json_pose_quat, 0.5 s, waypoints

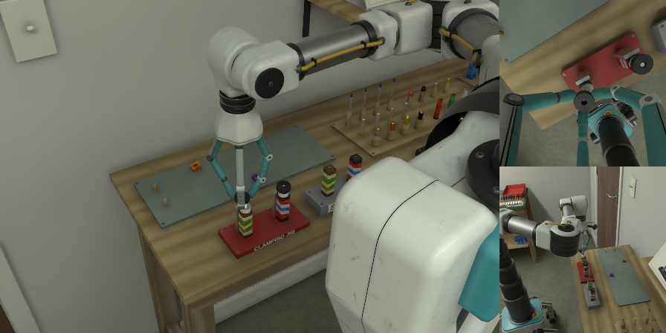R 465 -125 114, -1 0 -100, -92 -38 1, 25, tips 0 -17 199, 17 10 199, -16 10 199. Camera -102 308 748, 61 -49 -62, -63 -78 -1
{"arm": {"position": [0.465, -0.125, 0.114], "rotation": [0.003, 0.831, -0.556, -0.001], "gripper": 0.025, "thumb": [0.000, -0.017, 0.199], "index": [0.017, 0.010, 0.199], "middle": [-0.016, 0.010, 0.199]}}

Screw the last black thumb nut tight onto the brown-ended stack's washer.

{"arm": {"position": [0.465, -0.135, 0.111], "rotation": [0.002, 0.944, -0.330, -0.001], "gripper": 0.010, "thumb": [0.000, -0.009, 0.197], "index": [0.007, 0.005, 0.196], "middle": [-0.006, 0.003, 0.196]}}
